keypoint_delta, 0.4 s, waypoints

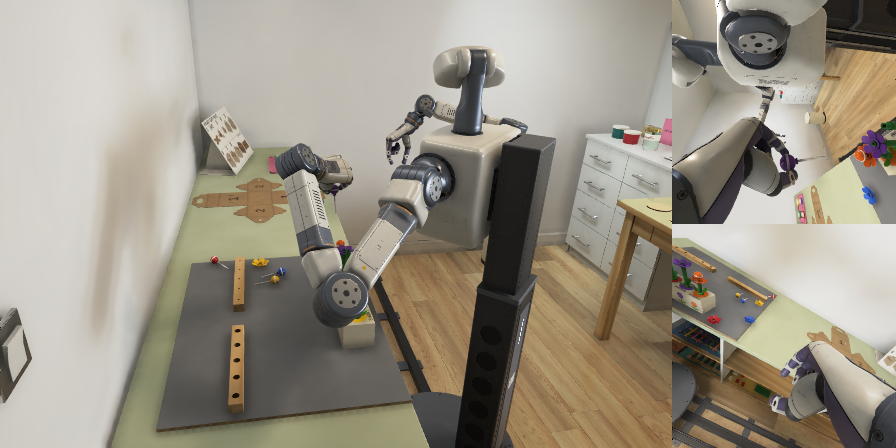R 230 530 1753, 3 98 -20, -99 0 -16, 17, tips 15 24 125, 15 70 125, 6 43 74, -10 40 66, -21 39 60. L 1 446 1223, -8 66 75, -94 20 -28, 12, tips 15 -27 125, 15 -63 126, 7 -45 63, -10 -42 57, -22 -41 51. Base. Camera 806, 0 41 91, 100 -1 0

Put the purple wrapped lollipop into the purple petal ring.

R500500500504500501495500499t500500500i500500500m500500500r500500500l500500499 L484572498593468528571473502t501492498i501508498m500500500r500501501l500500500 B500500500
